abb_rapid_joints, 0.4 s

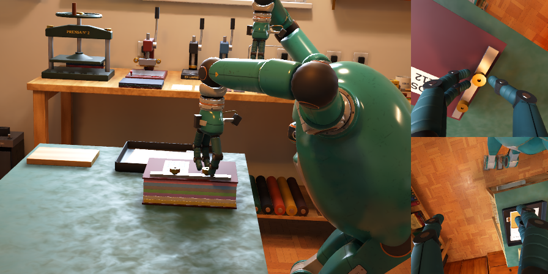R joints 136 89 -54 125 136 -112 -10, 308 -226 280, 0 0 -100, 0 100 0, 126, tips 0 -75 146, 12 74 147, -12 74 147. L joints 95 119 -58 134 111 -84 -12, 346 362 102, 1 0 -100, -59 81 -1, 31, tips 0 25 145, 12 -24 146, -12 -23 146. Torso joints 366. Base. Camera 79 1731 538, 19 -95 -25, -98 -21 5
T_ROB_R: MoveAbsJ [136.2,88.7,-54.0,125.0,136.5,-111.9,-9.8], vmax, fine, tool0;
T_ROB_R: g_MoveTo 126.1;
T_ROB_R: Set_thumb [0.0,-74.9,145.6];
T_ROB_R: Set_index [11.5,73.6,146.7];
T_ROB_R: Set_middle [-11.5,73.6,146.7];
T_ROB_L: MoveAbsJ [94.9,118.8,-57.7,133.7,111.4,-84.0,-12.3], vmax, fine, tool0;
T_ROB_L: g_MoveTo 31.1;
T_ROB_L: Set_thumb [0.0,24.5,145.2];
T_ROB_L: Set_index [11.5,-24.1,146.2];
T_ROB_L: Set_middle [-11.5,-23.3,146.2];
Set_torso [366.4];
Set_base [0.0,0.0,0.0];

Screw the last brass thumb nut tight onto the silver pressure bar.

T_ROB_R: MoveAbsJ [136.1,88.8,-54.0,125.0,136.4,-111.8,-9.9], vmax, fine, tool0;
T_ROB_L: MoveAbsJ [95.4,118.3,-58.1,133.8,111.2,-84.3,39.0], vmax, fine, tool0;
T_ROB_L: g_MoveTo 31.3;
T_ROB_L: Set_thumb [0.0,24.4,145.2];
T_ROB_L: Set_index [11.5,-24.4,146.0];
T_ROB_L: Set_middle [-11.5,-23.6,145.9];
Set_base [0.0,0.1,0.0];
